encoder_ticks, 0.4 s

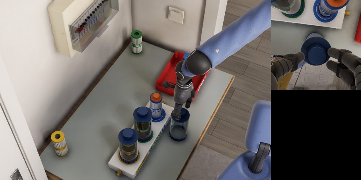R joints 142 28 -114 135 -62 32 -106, 500 -74 1053, 3 -4 -100, 52 -85 4, 48, tips 0 -36 176, 15 34 178, -15 34 178. Torso joints 560. Camera -287 648 2472, 54 -34 -77, -55 -84 -1
3661,2362,755,3585,1344,2417,843,48,0,-36,176,15,34,178,-15,34,178,560

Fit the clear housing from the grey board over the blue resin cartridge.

3650,2362,754,3592,1347,2401,850,48,0,-36,176,15,35,178,-15,35,178,560
